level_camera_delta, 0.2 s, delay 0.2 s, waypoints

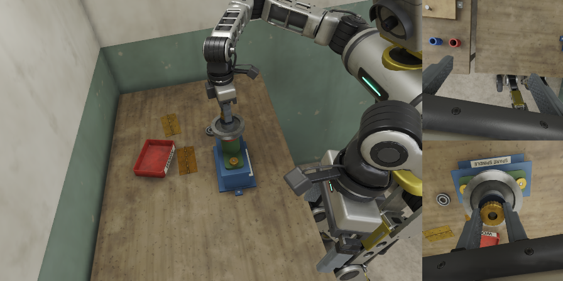R -42 628 716, 0 100 0, 22 0 -98, 31. L 103 481 258, -27 96 1, 4 0 100, 110. Base. Camera 1648, -10 71 70, 99 14 0

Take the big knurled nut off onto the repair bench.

R500497500500498500490 L500500500 B500500500
